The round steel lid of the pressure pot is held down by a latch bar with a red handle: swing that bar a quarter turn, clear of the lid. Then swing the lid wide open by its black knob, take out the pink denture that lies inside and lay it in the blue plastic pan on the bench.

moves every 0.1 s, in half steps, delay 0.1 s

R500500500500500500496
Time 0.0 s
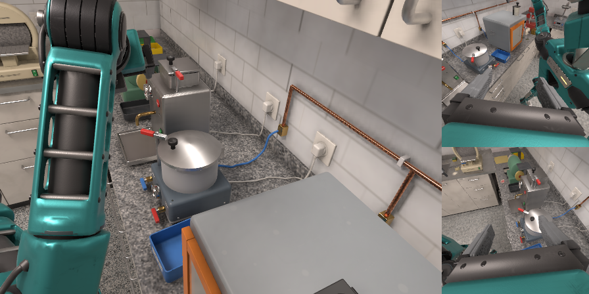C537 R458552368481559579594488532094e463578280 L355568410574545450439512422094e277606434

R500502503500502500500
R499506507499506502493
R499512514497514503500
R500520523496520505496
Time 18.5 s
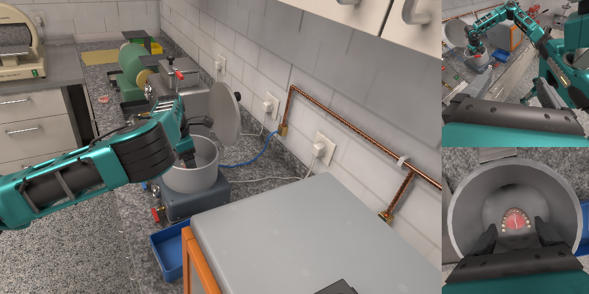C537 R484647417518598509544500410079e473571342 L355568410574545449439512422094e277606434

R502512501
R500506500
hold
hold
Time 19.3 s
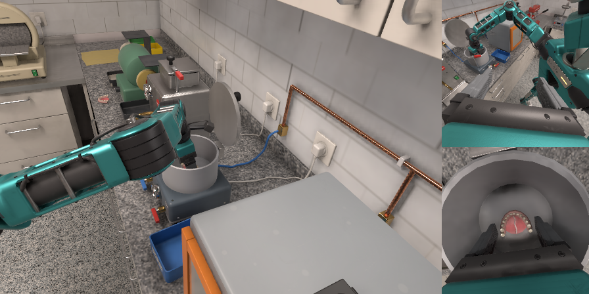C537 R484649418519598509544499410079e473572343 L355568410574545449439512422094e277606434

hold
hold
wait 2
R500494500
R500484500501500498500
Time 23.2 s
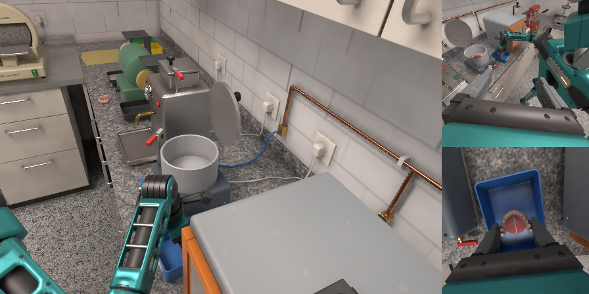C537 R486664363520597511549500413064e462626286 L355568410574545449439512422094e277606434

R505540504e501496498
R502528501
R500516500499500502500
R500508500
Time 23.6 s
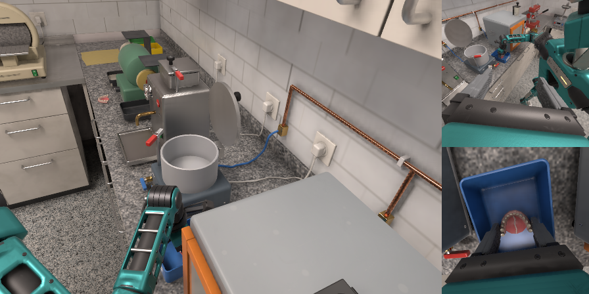C537 R487672364518598510549500413064e463625286 L355568410574545449439512422094e277606434

hold
hold
R500502500500500500510
R500502500500500500507
R500500500
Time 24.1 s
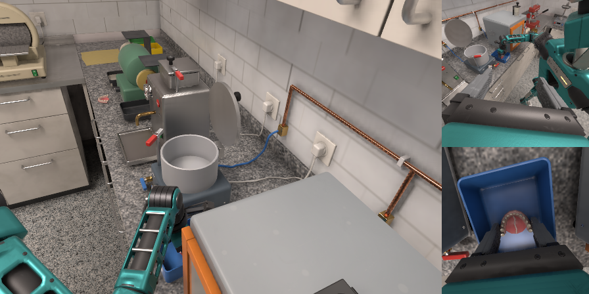C537 R487673364518598510549500413066e463625287 L355568410574545449439512422094e277606434

hold
R500498500
R498492499
R497480497
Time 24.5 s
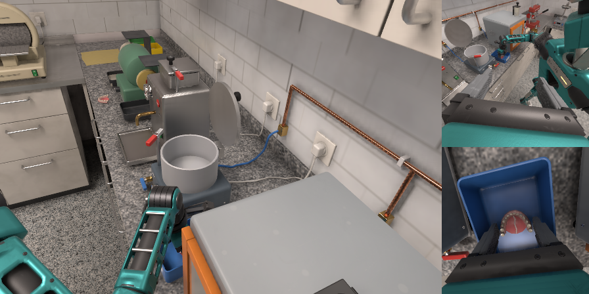C537 R487673364518598510549500413071e463625287 L355568410574545449439512422094e277606434

R494462495
R489446494500500500512
R485432493503500497500
R479420491505502494523
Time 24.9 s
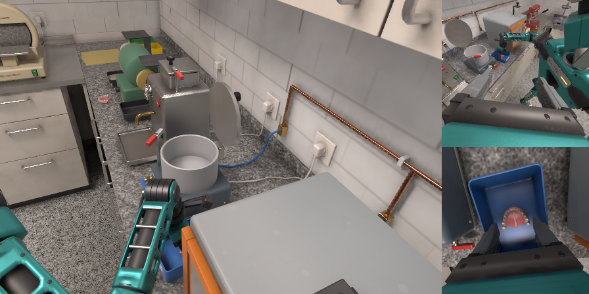C537 R485664363518598510549500413071e463625286 L355568410574545449439512422094e277606434

R473414486507506488500e501488493
R470416483508508484500e502478488
R469424485508508481500e503474490
R473436489508508484500e505478494
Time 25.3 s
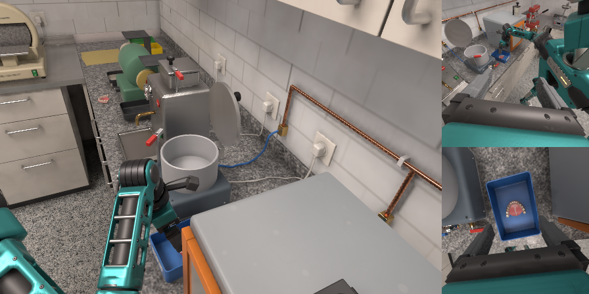C537 R480646360527595515546500411094e462623285 L355568410574545449439512422094e277606434

R481456492506506487500e506486499
R489472494503504493500e504490498
R495486496503502497500
hold
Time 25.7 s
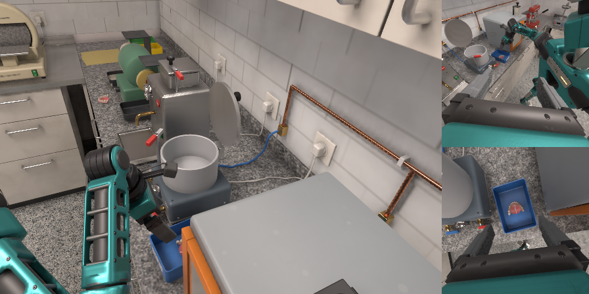C537 R475635358538591518542500409094e463620284 L355568410574545449439512422094e277606434

hold
hold
hold
hold
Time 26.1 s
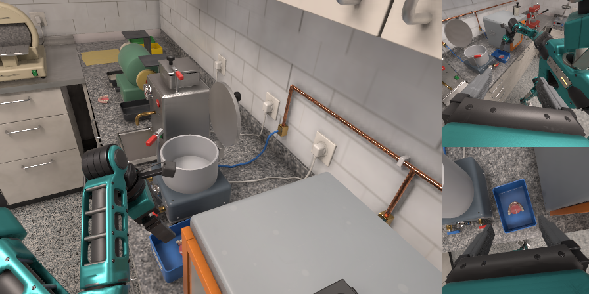C537 R475635358538591518542500409094e463620283 L355568410574545449439512422094e277606434

hold
hold
hold
hold
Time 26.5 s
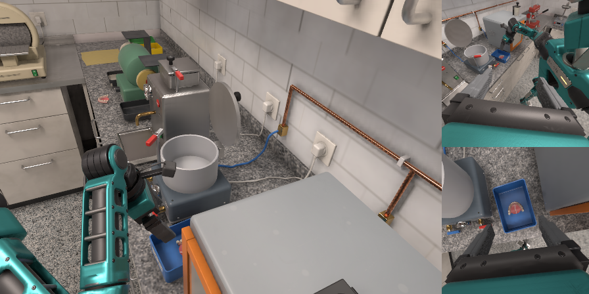C537 R475635358538591518542500409094e463620283 L355568410574545449439512422094e277606434

done
